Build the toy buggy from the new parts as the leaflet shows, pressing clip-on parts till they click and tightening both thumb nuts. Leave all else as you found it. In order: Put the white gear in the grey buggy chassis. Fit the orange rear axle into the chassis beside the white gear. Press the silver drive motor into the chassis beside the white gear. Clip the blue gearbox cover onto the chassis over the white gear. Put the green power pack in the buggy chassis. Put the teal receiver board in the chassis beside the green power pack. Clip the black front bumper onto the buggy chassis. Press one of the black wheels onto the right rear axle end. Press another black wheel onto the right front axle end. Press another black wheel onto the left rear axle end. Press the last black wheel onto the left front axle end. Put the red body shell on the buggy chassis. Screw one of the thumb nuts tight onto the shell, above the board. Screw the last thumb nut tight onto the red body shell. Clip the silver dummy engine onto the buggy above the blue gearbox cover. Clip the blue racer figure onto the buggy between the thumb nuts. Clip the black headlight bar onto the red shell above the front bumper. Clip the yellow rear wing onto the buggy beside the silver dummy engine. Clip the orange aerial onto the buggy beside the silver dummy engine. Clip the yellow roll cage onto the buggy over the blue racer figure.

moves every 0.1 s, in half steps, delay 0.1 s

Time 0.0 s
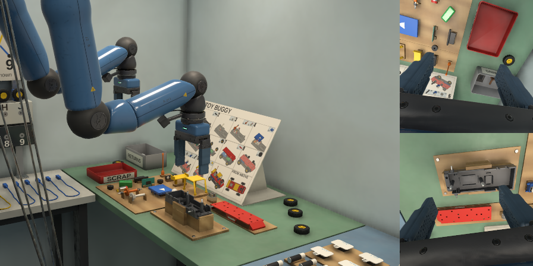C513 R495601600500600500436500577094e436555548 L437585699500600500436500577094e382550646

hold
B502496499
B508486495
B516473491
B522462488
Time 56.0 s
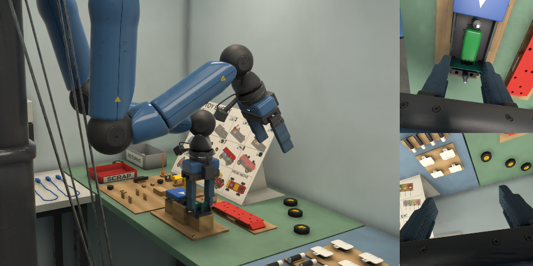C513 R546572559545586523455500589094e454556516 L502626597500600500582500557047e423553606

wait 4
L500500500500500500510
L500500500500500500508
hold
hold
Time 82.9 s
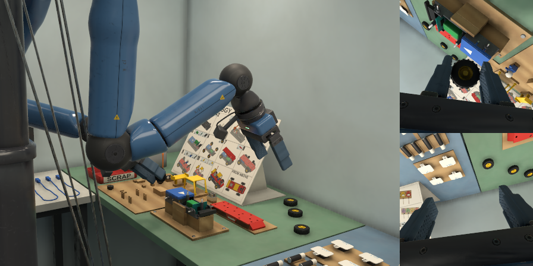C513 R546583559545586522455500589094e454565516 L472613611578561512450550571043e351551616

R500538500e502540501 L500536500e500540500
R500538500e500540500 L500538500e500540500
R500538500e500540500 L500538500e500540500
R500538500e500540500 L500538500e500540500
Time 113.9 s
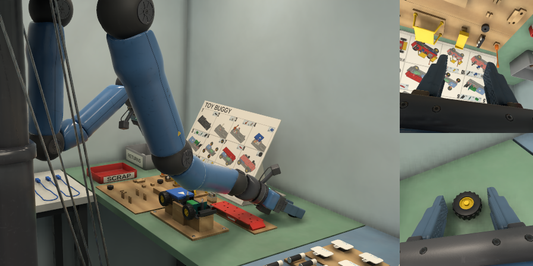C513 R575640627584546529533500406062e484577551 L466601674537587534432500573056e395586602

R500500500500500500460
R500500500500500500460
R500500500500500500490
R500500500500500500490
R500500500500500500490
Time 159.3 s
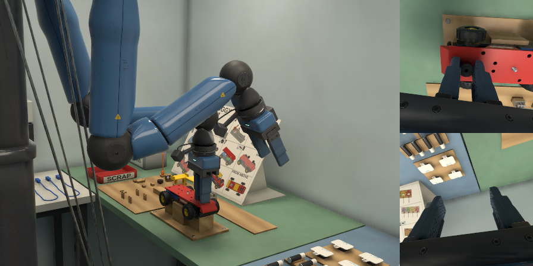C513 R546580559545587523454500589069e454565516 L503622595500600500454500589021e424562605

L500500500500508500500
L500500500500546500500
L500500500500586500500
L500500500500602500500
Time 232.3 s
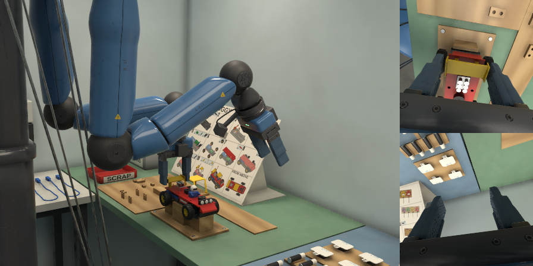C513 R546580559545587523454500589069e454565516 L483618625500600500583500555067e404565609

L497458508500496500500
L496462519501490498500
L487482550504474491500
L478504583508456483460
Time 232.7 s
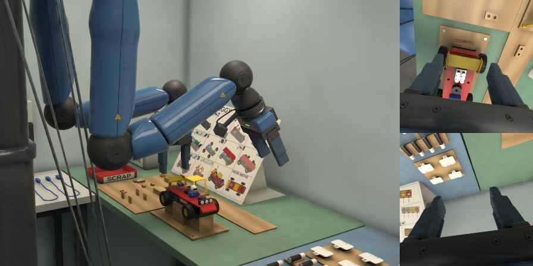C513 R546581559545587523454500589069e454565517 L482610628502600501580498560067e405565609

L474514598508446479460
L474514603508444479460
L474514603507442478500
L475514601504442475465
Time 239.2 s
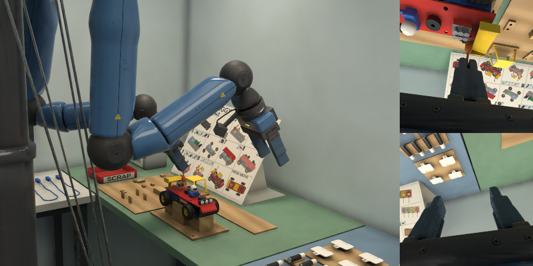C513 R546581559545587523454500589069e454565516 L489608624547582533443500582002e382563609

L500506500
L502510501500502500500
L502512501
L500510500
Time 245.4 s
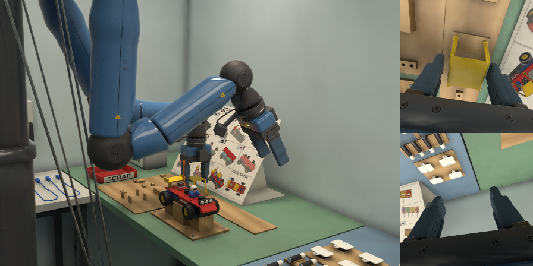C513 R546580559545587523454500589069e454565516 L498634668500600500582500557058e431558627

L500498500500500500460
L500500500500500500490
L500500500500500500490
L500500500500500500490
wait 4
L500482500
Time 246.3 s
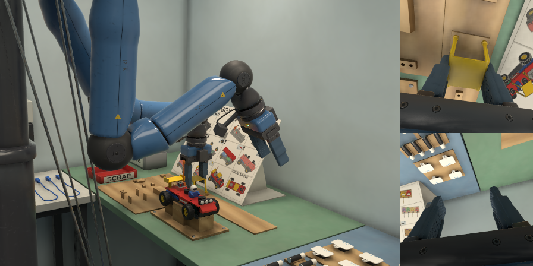C513 R546581559545587523454500589069e454565516 L498634668500600500582500557048e431557627

L500464497
L508452486
L517448470
L529444451
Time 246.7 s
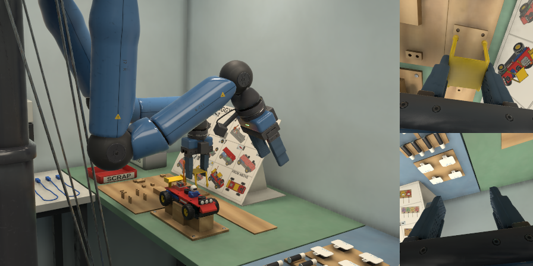C513 R546580559545587523454500589069e454565517 L499626666500600500582500557048e430558626

L538442436
L543442429
L542444427
L536446425
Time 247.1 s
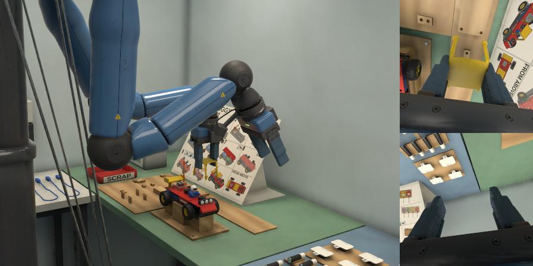C513 R546581559545587523454500589069e454565516 L507613651500600501582500557048e432558622

L525450419
L507458413
L488468409
L470480410
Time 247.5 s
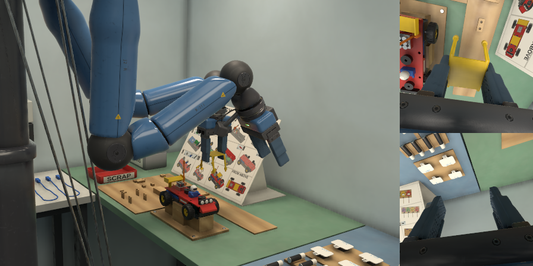C513 R546581559545587523454500589069e454565517 L511603633500600501582500557048e434558616

L454490411
L446496415
L444504421
L455518439
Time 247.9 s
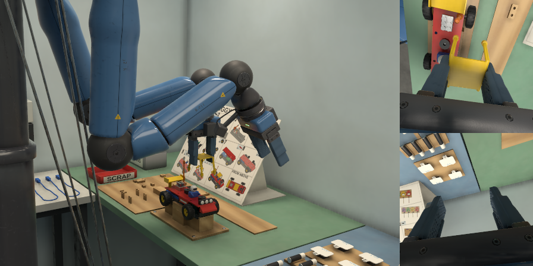C513 R546580559545587523454500589069e454565517 L501601613500600501582499557048e425562610

L471532459
L487538480
L496538495
L500530500
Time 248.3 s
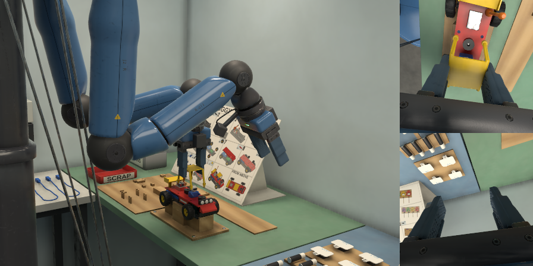C513 R546580559545587523454500589069e454565517 L495608606500600500582500557048e417563608

L499522502
L500510500
L500502500
hold
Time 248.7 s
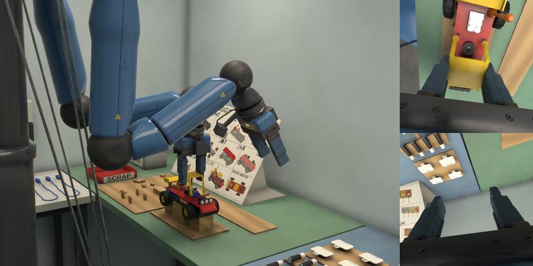C513 R546580559545587523454500589069e454565517 L495612606500600500582500557048e416564608

hold
L500502500500502500500
L502508501
L500510503500502500500
L499510502500502500500
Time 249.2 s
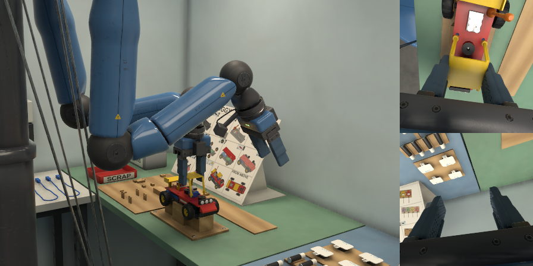C513 R546581559545587523454500589069e454565516 L495613606500600500583500556048e416564608

L498510499
L500510500
L500510500
L500510500
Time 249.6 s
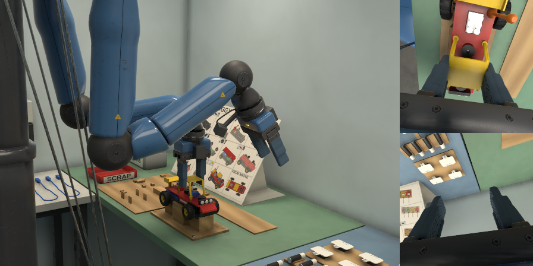C513 R546580559545587523454500589069e454565516 L495615606500600500583500556048e416564608

L500510500
L500512500
L500514500
L502500501
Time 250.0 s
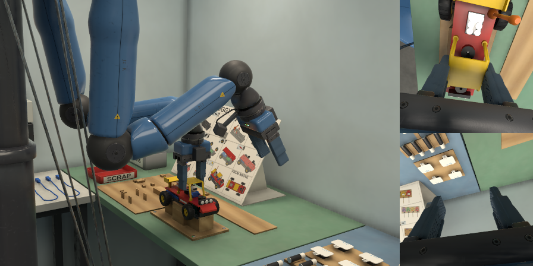C513 R546580559545586523454500589069e454565517 L495616606500600500583500556048e416564608

hold
hold
L500500500
hold
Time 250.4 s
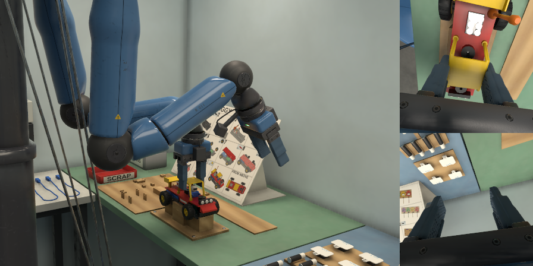C513 R546581559545587523454500589069e454565516 L495616606500600500583500556048e416564608

hold
L500500500500500500511
hold
L500500500502502501500
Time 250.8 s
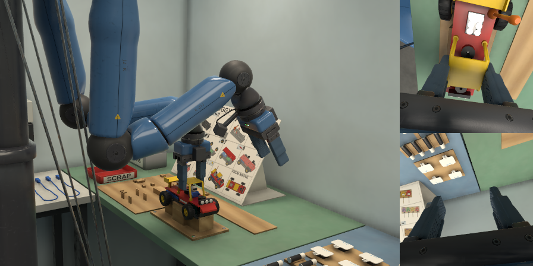C513 R546580559545587523454500589069e454565517 L495616606500600500583500556048e416564608

hold
L500500500500500500500
hold
hold
L500482500
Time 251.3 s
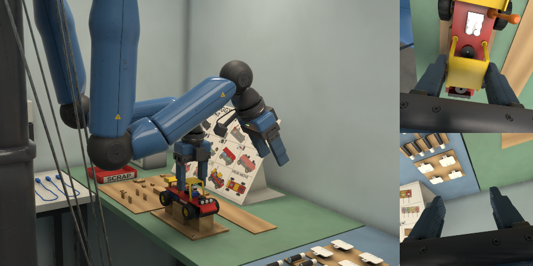C513 R546580559545587523454500589069e454565517 L495616606500600501583500555059e416564608

L500466500
L500460500
L494458501501498498500
L471462509505484494500
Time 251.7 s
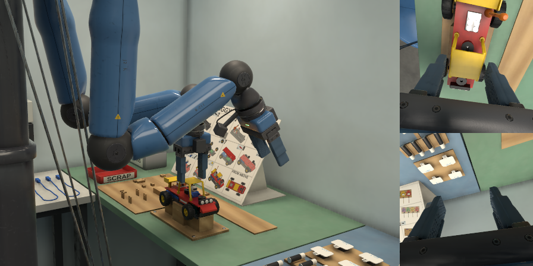C513 R546581559545587523454500589069e454565517 L495609606500600501583499556059e416564608

L444470518509470484500
L424478526511458476500
L410482530511450471500
L407484531510448470500
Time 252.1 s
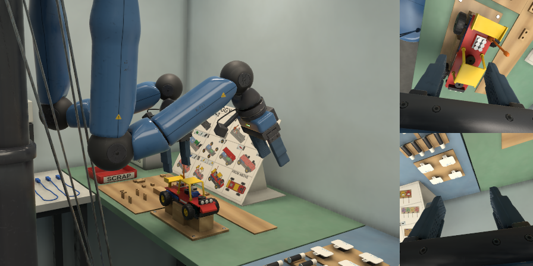C513 R546581559545587523454500589069e454565517 L482603611513599509565485574059e401565608

L413486530508452469500
L432488524505462474500
L454490515502474481500
L477496508500486490500
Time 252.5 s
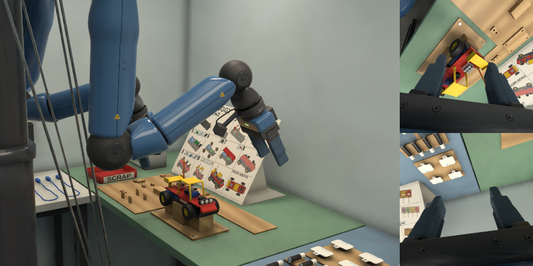C513 R546580559545587523454500589069e454565517 L465600616529594520533470590059e372561610

hold
hold
hold
hold
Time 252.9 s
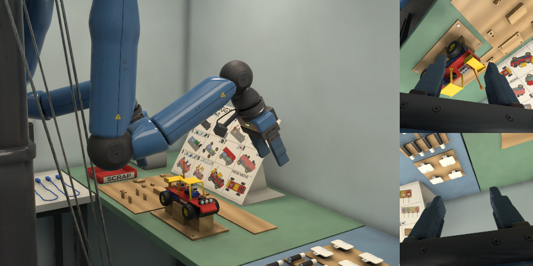C513 R546581559545587523454500589069e454565517 L464599617531593521529470591059e367559611

hold
hold
hold
hold
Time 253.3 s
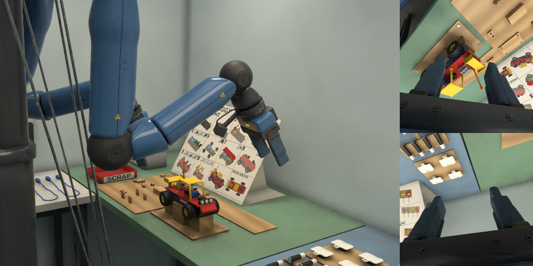C513 R546580559545587523454500589069e454565517 L464599617531593521529470591059e367559611

hold
hold
hold
hold
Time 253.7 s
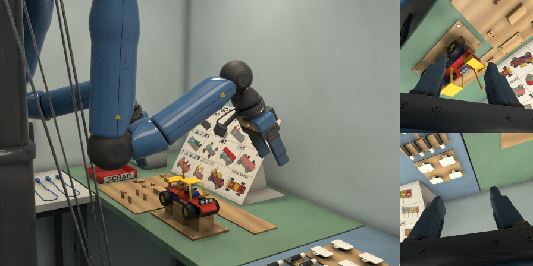C513 R546580559545587523454500589069e454565516 L464599617531593521529470591059e367559611

done
